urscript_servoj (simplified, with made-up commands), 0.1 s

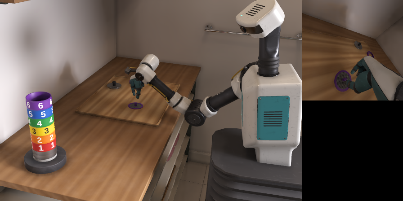R joints 45 19 92 -9 -101 38, 578 -426 870, 0 0 -100, 64 -77 0, 11, tips 15 28 125, 15 65 125, 6 44 74, -10 40 66, -21 39 60. Torso joints 227. Base. Camera 232 1059 1543, 16 -89 -42, -98 -19 4
servoj([0.7877, 0.3357, 1.6003, -0.1589, -1.7669, 0.6678])
rq_move(225)
set_thumb([0.015, 0.028, 0.125])
set_index([0.015, 0.065, 0.125])
set_middle([0.006, 0.044, 0.074])
set_ring([-0.010, 0.040, 0.066])
set_little([-0.021, 0.039, 0.060])
set_torso([0.227])
set_base([0.000, 0.000, 0.0000])

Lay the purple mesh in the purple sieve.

servoj([0.7675, 0.3358, 1.5962, -0.1569, -1.7451, 0.6779])
set_thumb([0.015, 0.028, 0.124])
set_index([0.015, 0.066, 0.125])
set_middle([0.006, 0.043, 0.074])
